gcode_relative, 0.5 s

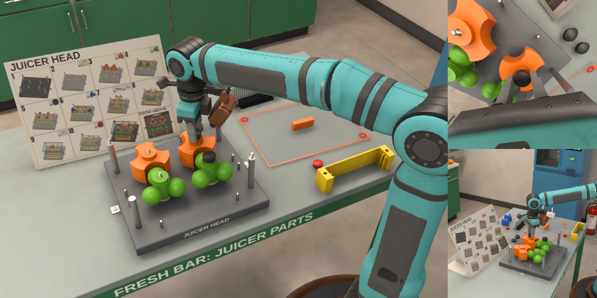R 571 237 122, 0 0 -100, 75 -67 0, 33. Base. Camera -252 559 884, 66 -32 -68, -45 -89 -1

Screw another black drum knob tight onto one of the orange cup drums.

G91 G1 X-0.5 Y-0.7 Z0.8 A0.1 B0.2 C57.8 S48.6
